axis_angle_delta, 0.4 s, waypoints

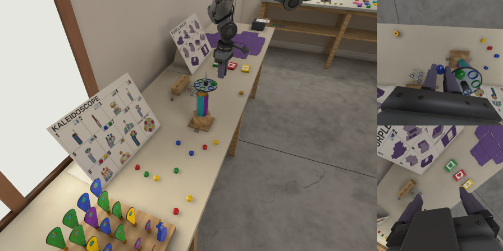R 478 -204 372, 16 -9 -98, -56 -83 -1, 94. L 334 208 233, 1 0 -100, 15 99 0, 20. Base. Camera 106 1159 778, 29 -68 -67, -92 -38 -1

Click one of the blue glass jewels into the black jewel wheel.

right position: 0.0 0.0 0.0
left position: 5.0 3.5 1.2; rotation: -0.01 0.03 1.00 7.4; gripper: 0.0
base: 0.0 0.0 0.0
